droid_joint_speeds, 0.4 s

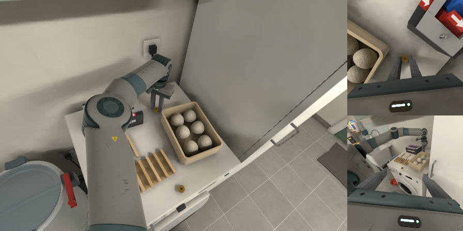R joints 15 65 36 129 -46 86 4, 362 -315 341, 23 87 -43, 85 -40 -34, 128. L joints 94 21 -109 52 104 -78 5, 791 229 24, 0 0 -100, 40 91 0, 25. Torso joints 661. Base. Camera 241 261 701, 59 -14 -79, -4 -99 14

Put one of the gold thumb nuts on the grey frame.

[0.00, 0.00, 0.00, 0.00, 0.00, 0.00, 0.00, 0.00, 0.12, 0.07, 0.03, 0.08, 0.02, -0.12, 0.10, 0.91, 0.000, 0.000, 0.000, 0.000]
